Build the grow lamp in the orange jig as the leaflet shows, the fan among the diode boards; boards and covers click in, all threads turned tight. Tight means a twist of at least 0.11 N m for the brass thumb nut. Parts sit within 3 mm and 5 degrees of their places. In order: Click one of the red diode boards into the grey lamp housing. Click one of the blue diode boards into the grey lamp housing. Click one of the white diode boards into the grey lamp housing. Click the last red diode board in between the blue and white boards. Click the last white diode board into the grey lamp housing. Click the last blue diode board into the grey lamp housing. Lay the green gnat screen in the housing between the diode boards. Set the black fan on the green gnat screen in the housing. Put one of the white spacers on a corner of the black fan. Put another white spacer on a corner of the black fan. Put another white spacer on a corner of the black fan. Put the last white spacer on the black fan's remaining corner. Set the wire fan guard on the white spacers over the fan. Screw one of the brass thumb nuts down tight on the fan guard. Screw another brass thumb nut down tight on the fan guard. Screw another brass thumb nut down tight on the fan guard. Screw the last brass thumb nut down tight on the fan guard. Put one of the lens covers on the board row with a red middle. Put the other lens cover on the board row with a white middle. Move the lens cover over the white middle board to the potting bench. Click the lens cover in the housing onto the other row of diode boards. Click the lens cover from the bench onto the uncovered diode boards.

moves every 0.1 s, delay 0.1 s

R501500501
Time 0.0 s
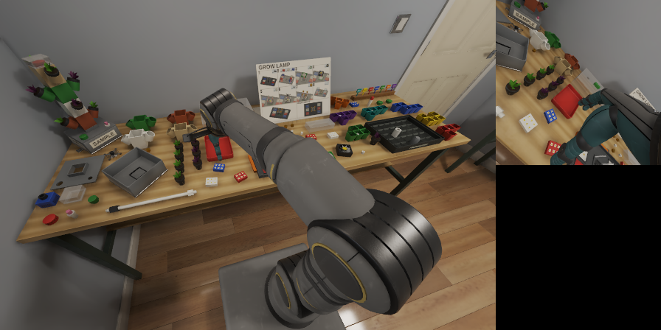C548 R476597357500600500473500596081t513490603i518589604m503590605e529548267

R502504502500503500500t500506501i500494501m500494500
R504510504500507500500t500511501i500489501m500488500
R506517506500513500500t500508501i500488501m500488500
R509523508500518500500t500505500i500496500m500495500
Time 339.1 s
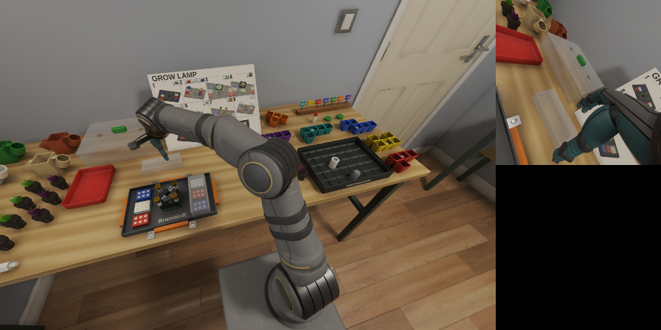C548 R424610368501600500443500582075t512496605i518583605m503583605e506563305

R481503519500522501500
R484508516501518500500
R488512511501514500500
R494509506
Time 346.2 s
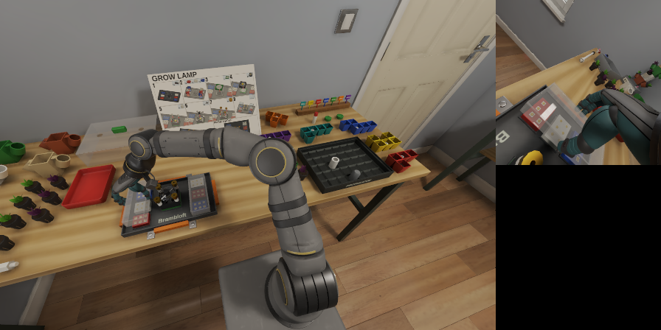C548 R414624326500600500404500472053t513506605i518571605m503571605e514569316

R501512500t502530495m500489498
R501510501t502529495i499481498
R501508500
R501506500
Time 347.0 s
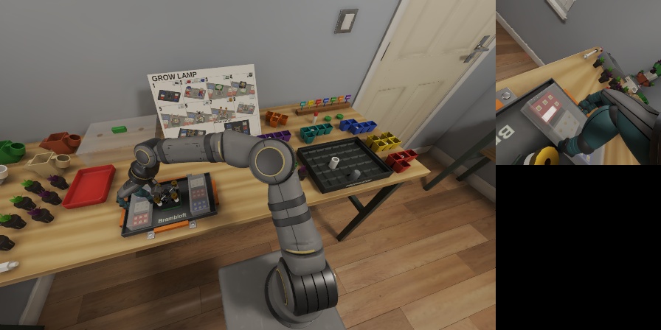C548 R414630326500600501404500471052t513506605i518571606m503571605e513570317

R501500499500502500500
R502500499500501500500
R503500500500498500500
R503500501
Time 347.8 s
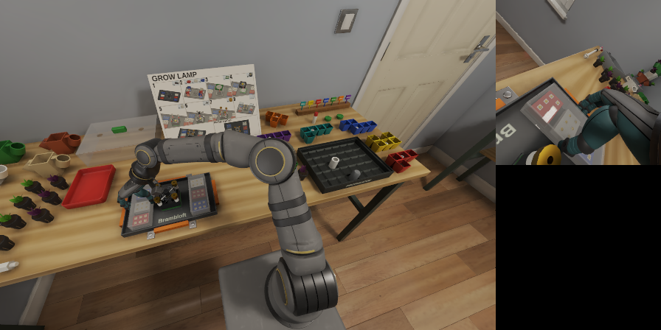C548 R414630326500600501404500473052t513506605i518571606m503571605e514570317

R500499499
R501499499500499500500
hold
hold
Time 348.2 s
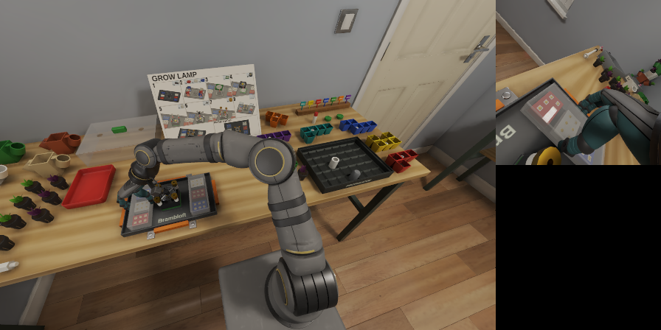C548 R414630326500600501404500472052t513506605i518571606m503571605e514570317

hold
Rt501533493i500478496m501488497
Rt502536491i500476495m501486497
R501504500t502537491
R501509500
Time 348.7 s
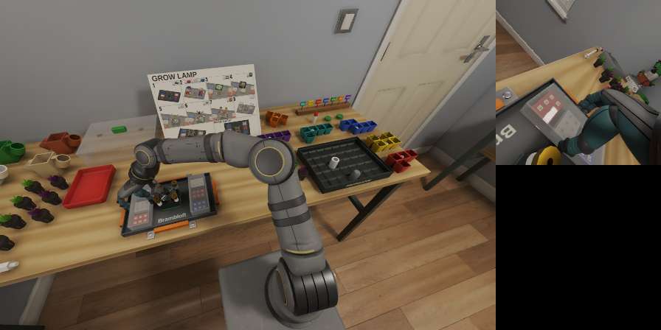C548 R414630326500600501404500472052t512506605i518570605m504571605e514570317

R501513500
R501516500
R501517500
hold
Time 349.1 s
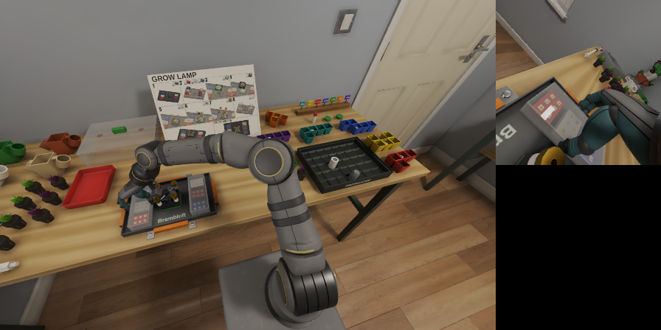C548 R413632326499600502404499472052t512505604i518569605m504570605e512570318

hold
R502515501
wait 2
R502518501
R502520501
hold
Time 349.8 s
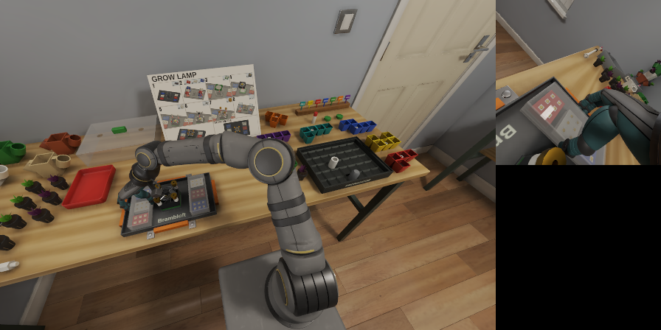C548 R413632326499600502404499473052t512505604i518569605m504570604e512570318

hold
hold
R502512501
R502505501
R502500501
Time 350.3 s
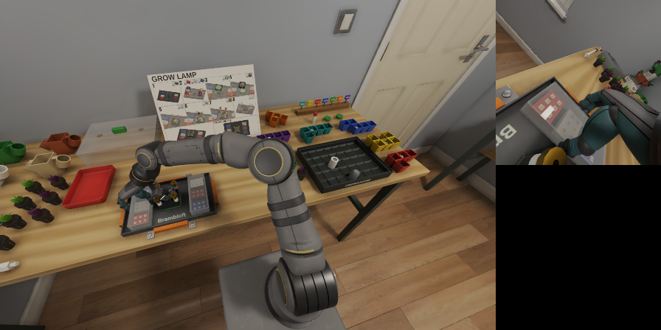C548 R414631326499600501404499472052t512505604i518569605m504570604e513570317

R502497501
hold
hold
R501499500
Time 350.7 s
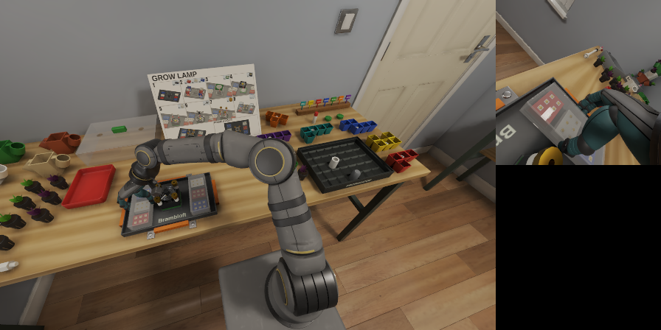C548 R414631326500600501404500472052t512506604i518570605m504570605e514570317

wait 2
R501499501t501520498i499488499m500493499
R501498501t501500500i500500501m500499500
R501499501t500499500i500501500m500501500
R501500499t500498500i500501500m500502500
R504500488t499499500i500501500m500502500
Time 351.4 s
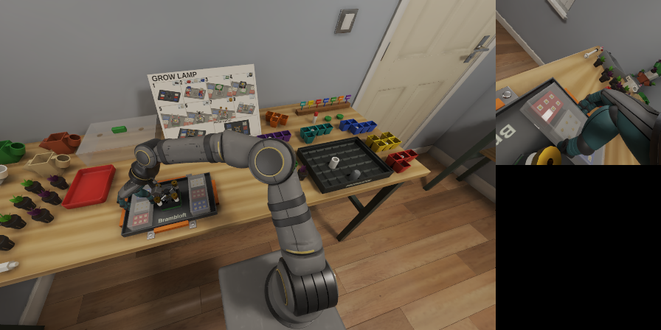C548 R414630326500600501404500472056t513503604i518572605m504572605e513570317

R508499477499501500500t500498500i500502500m500503500
R510499470t500493500i500508500m500508500
R510499471t500495500m500506500
R507499479t500498500i500505500
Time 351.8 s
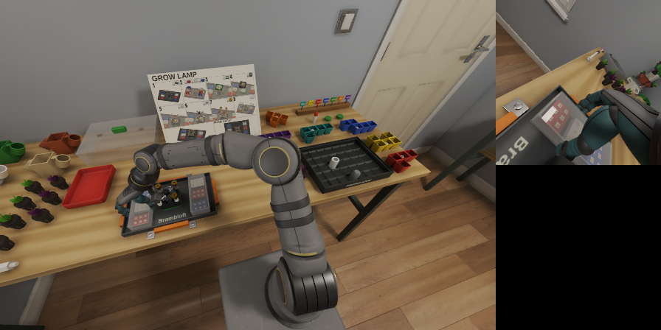C548 R417630318500600500404500473065t513499604i518576606m504577605e516565313

R504499489
Rt500502500i499500500
hold
R501500500
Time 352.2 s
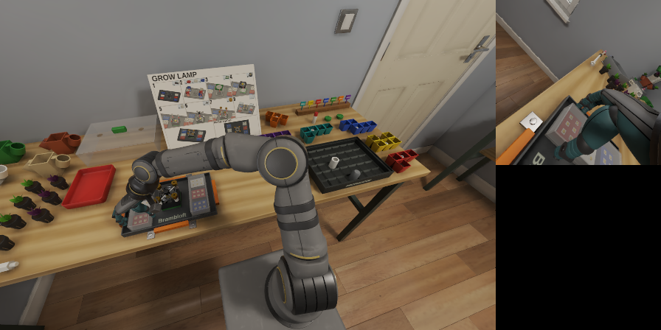C548 R418630314500600500404500473067t513499604i517579605m504579605e517564312

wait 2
Rt500503500i500498500m500497500
Rt500509500i500492500m500491500
Rt500513500i500488500m500488500
Rt500512500i500489500m500488500
Rt500501500i501500500m499500500
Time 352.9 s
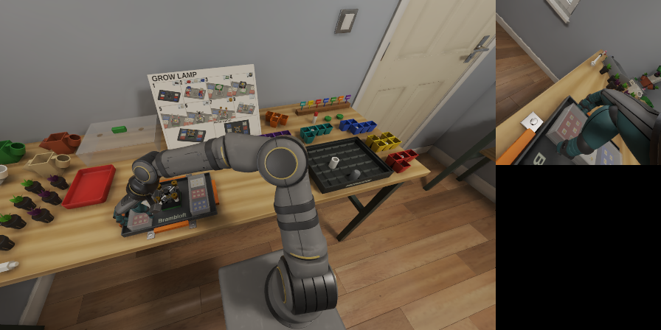C548 R418630314500600500404500473054t513505604i517572605m504572605e517564312

Rt501514500i500494500m500497500
Rt502529496i500485499m500493499
Rt503538492i499478497m500488498
Ri499477496m500487497
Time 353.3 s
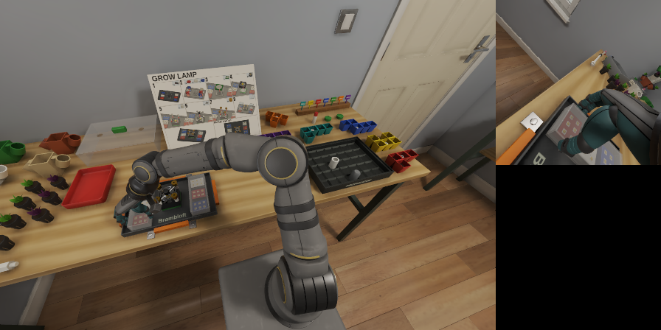C548 R418630314500600500404500473052t513507605i518572606m503572605e517564312

Rt502536491i499476496m500485497
hold
Rm501486497
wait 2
R501502501
R501505501
R501508501
R501511501499500500500
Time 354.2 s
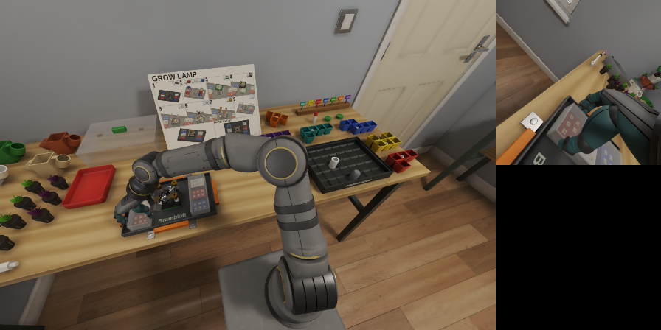C548 R418631314500600500404500473052t513508605i517572605m504572605e517564312

R501514501
R501516501
hold
hold
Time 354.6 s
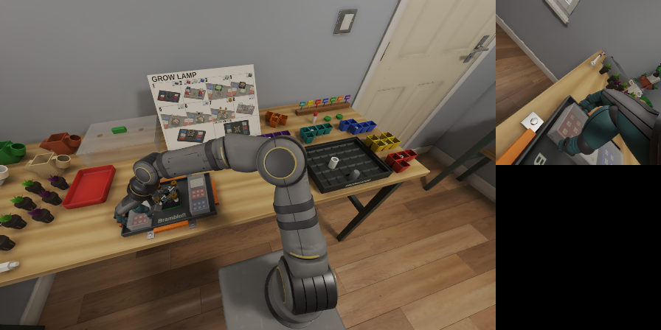C548 R417631314499600500404499473052t512507604i517571605m504571605e516564313

hold
R502517501
R502518501
R502519501
hold
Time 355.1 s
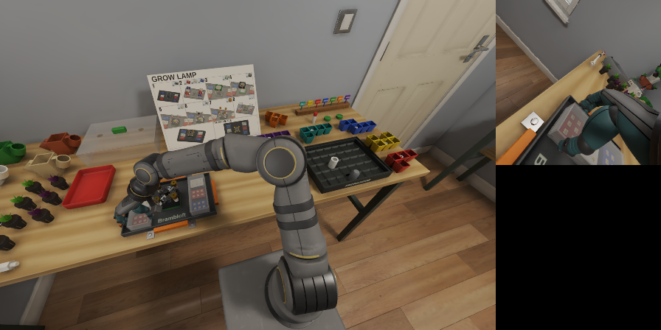C548 R417632314498600500404498473052t512507604i517571605m504571604e516564313

hold
hold
R502511501t503535492i500479497m500489499
R502504501t503533493i500480497
R502501501i500481497
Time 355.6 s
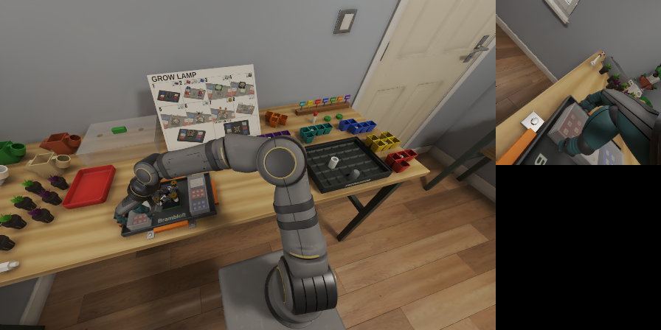C548 R417631314499600500404499473052t512507604i517571605m503571604e517564313

R502500501t502531494i500481498m500490499
R501499501
R501497501
Rt502530495i500481498
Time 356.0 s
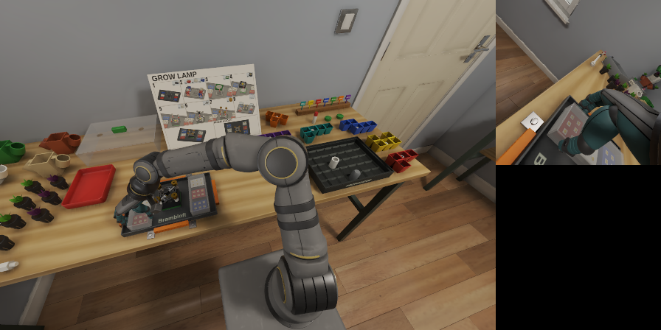C548 R418631314500600499404500473052t512507604i518571605m503572605e517564312

hold
Rt502529495i499482498
hold
hold
R501501500
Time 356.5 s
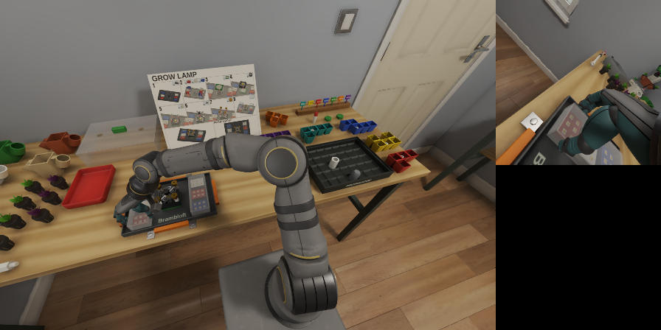C548 R418630314500600499404500473052t512507605i517571605m503572605e517564312

hold
R501501501
hold
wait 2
R501500500
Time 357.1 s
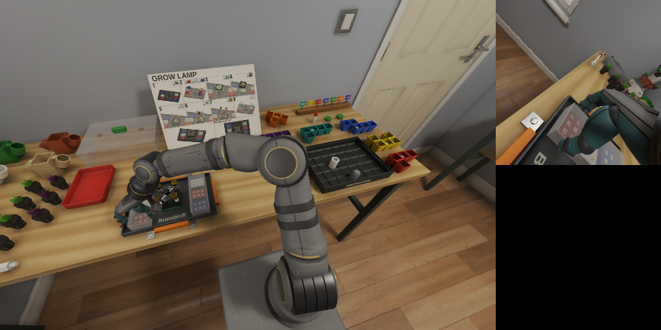C548 R418631314500600499404500473052t512507605i517571605m503572605e517564312

R501501500
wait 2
R500500501t501515499i500491500m500495500
Rt501500500i500499500m500499500
R501499501t500499500i500501500m500501500
R500498502t500499500i500502500m500502500
R498498512t500499500i500502500m500503500
R494499524t500498500i500503500m500503500
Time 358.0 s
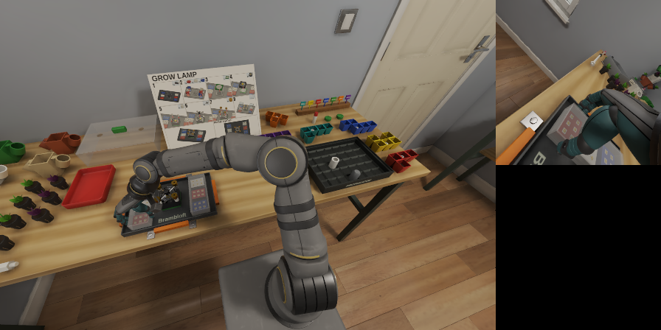C548 R418630315500600499404500473057t513504605i517574605m503574605e517564313

R492500531t500493499i500507500m500507500
R492500530t500495500i500506500m500504500
R495500521t500497500i500502500
R498500512
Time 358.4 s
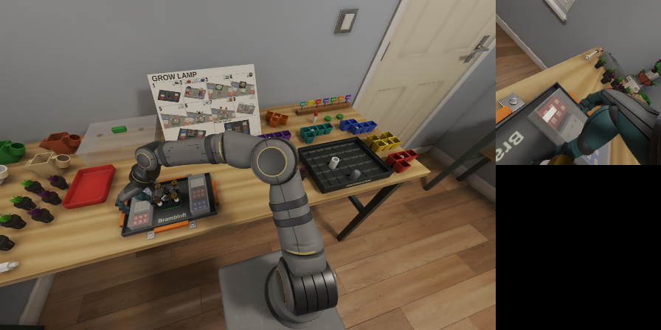C548 R415631325500600499404500473068t512499604i517580605m503579605e514569317

Rt500501500
hold
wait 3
Rt500504500i501498500m500497500
Rt500509500i501492500m500491500
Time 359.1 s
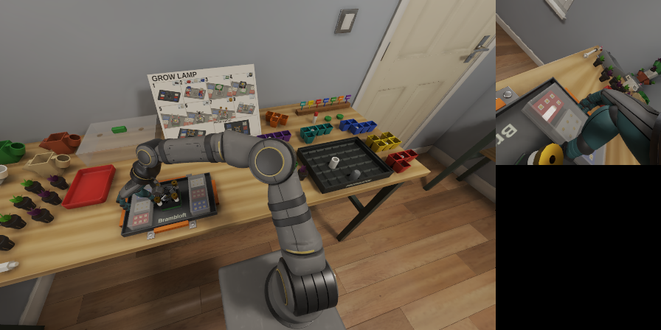C548 R415631326500600499404500473066t512500604i517578605m503579605e514570317

Rt500513500i500488500m500487500
Rt500512500i500488500m500488500
Rt500504500i500499500m501500500
Rt501513500i500495500m501498500
R501499501t502522498i499490499m501496499
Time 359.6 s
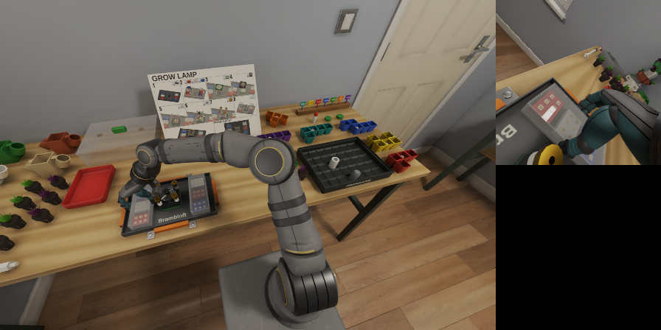C548 R415631326500600499404500473054t513506605i518572605m504573605e514570317

Rt502524497i499487499m500493499
Ri499485499m500491499
Rt501523497
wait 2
R501490500
R501481500
